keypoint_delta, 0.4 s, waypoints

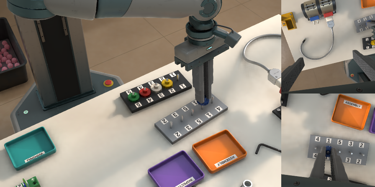R 141 705 648, 10 99 -14, -81 0 -58, 13. L 325 461 810, 0 100 0, -90 0 -43, 128. Camera 769, -2 73 68, 100 3 0

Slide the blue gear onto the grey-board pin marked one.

R501506499496499498503499503 L500500500500500500500500500
